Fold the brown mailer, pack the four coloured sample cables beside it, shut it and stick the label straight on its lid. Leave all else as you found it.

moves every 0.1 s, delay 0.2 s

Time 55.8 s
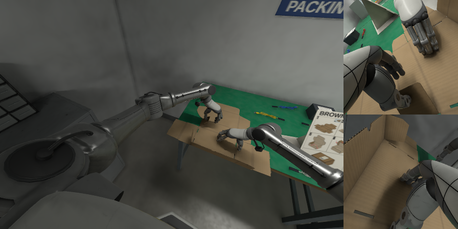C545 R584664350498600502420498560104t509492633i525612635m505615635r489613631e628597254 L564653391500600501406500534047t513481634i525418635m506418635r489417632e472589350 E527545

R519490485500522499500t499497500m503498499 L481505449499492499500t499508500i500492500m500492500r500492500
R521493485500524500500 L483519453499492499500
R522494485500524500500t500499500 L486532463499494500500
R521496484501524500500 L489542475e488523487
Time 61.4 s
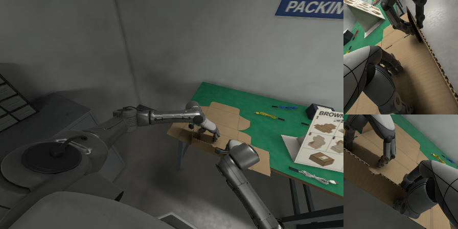C545 R573658331501600502544498590006t517538634i524561634m507559634r489559631e591640232 L553664363501600501404501526074t511496633i525405635m506405635r489403632e446604346 E527545

Rt498503499
Rt497504499m500501501
R500500500t498506499i500499500m500500501r500499500
Rt498507498e503498501
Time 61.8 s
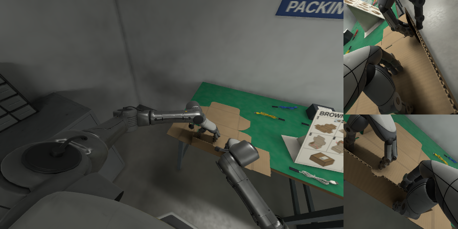C545 R573657332500600500544500590009t516536634i525562635m507560634r489559631e592639233 L553664362501600501404501526074t511495633i525405635m506404635r489403632e447604345 E527545

Rt498507498
Rt498505499m500499500r500499500
Rt498503499
Rt498503499
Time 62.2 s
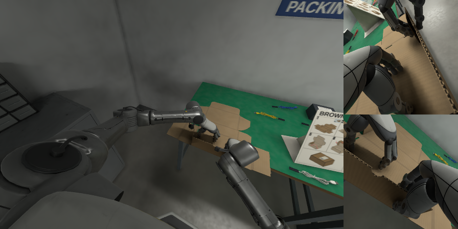C545 R572657332500600500544500590008t516537634i525562635m507560635r489558631e592639233 L553664362501600501404501526074t511495633i525405635m506404635r489403632e447604345 E527545

Rt499502499i500500501
Rt499501500i500500501
Ri500500499
Rt500501500i500500499m500501500r500501500
Rt500500499i500501499m500502500r500502500
Ri500502500
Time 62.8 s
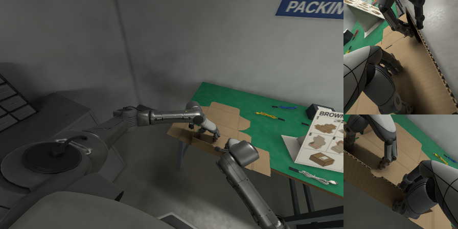C545 R573657332500600500544500590010t516535635i525562635m507560635r489557631e592639233 L553664362501600501404501526074t511495633i525405635m506404635r489403632e447604345 E527545

Rt500499500i500502500m500502500r500502500
Rt499497500i500505500m500505500r500505500
Rt499493500i500510500m500511500r500512500
Rt498489499i500514500m500513500r500517500
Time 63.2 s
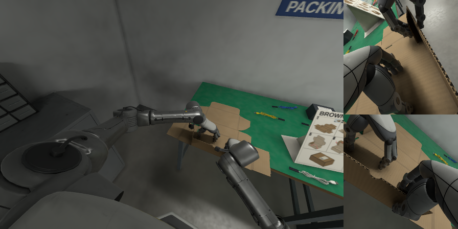C545 R573657332500600500544500590015t516532634i525565635m507562635r489559631e592639233 L553664362501600501404501526074t511495633i525405635m506404635r489403632e447604345 E527545

Rt498487499i499517500m500513501
Rt498490499m500510501r500511500
Rt499497500i500503500
Rt500502501i500497501m500502500r500504500
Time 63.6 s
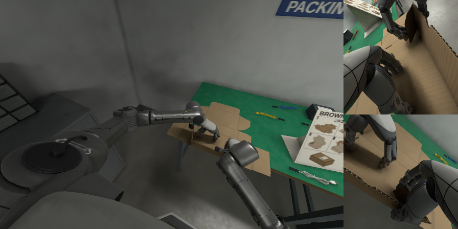C545 R573657332500600500544500590045t514519634i525583635m507578635r489577631e592639233 L553664362501600501404501526074t511495633i525405635m506404635r489403632e447604345 E527545

Ri500499501
Rt500504500m500499500r500498500
Rt500508499i500497499m500497499r500496500
R501493501500499500500t500508499
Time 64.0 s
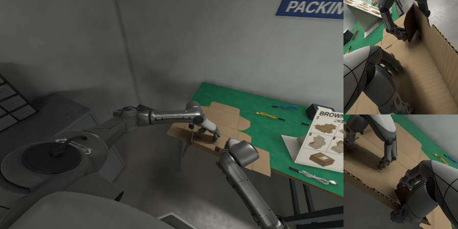C545 R573657332500600500544500590048t513519634i525584636m507581635r489582632e592639233 L553664362501600501404501526074t511495633i525405635m506404635r489403632e447604345 E527545

R503480502500498500500t500506499i500496499r500497500
R507469503500495500500t500503500m500498500r500497500
R511467504500492500500t500501500i500499500
R517473507500487500500i500501500
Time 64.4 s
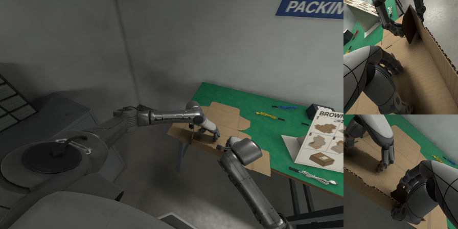C545 R573652333500600500542500591040t514524634i525581635m507578635r489577631e593638234 L553664362501600501404501526074t511495633i525405635m506404635r489403632e447604345 E527545

R525485509499480500500t499500500m500500501
R531495509500476500500t499496500i500500501m500504500r500507500 L498505498
R533498509500475500500m500504500 L497495496500500502500
R533497509500475501500r500505500 L495490491501503502500
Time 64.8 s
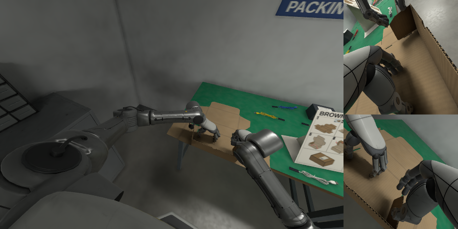C545 R582643336501600499520500598040t514524634i525582635m507577635r489576631e603632237 L553664362501600501404501526074t511495633i525404635m506404635r489403632e447604345 E527545

R533496508501475501500 L492489486503507503500t500501500i500499500
R533500510505478502500 L489492481504509504500m500499500
R535506516511485503500 L489494479504510504500
R536512520515490505500 L490499482503510504500
